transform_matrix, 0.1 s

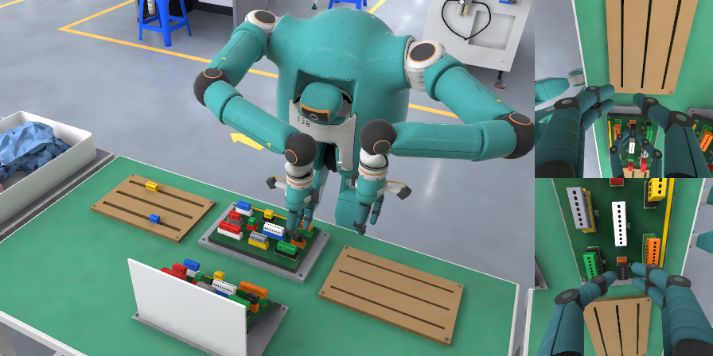R 453 76 80, -6 1 -100, -100 0 6, 21, tips 0 -20 145, 12 18 146, -12 18 147. L 432 229 142, -7 1 -100, 100 -4 -7, 25, tips 0 22 145, 12 -21 146, -12 -21 147. Base. Camera 1302 399 880, -73 -35 -58, -44 90 2
right matrix: -0.003 -0.998 -0.063 0.453 -1.000 0.002 0.006 0.076 -0.005 0.063 -0.998 0.080; gripper: 0.021; thumb: 0.000 -0.020 0.145; index: 0.012 0.018 0.146; middle: -0.012 0.018 0.147
left matrix: 0.042 0.997 -0.068 0.432 0.999 -0.042 0.007 0.229 0.004 -0.068 -0.998 0.142; gripper: 0.025; thumb: 0.000 0.022 0.145; index: 0.012 -0.021 0.146; middle: -0.012 -0.021 0.147
base: 0.000 0.000 0.000

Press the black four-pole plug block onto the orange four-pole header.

right matrix: -0.003 -0.998 -0.064 0.452 -1.000 0.003 0.006 0.056 -0.006 0.064 -0.998 0.112; gripper: 0.025; thumb: 0.000 -0.022 0.146; index: 0.012 0.021 0.146; middle: -0.012 0.022 0.147
left matrix: 0.042 0.997 -0.069 0.432 0.999 -0.042 0.008 0.229 0.005 -0.069 -0.998 0.141; index: 0.012 -0.020 0.146; middle: -0.012 -0.021 0.146
